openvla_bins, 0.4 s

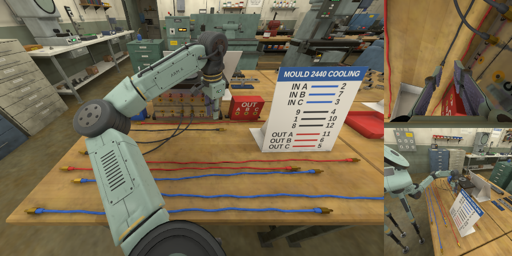R 90 -64 541, 13 70 70, -39 -61 69, 26. Base. Head -14 41. Camera 406, 0 -75 -66

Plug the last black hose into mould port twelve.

145 133 131 127 172 167 55 128 128 128 128 128
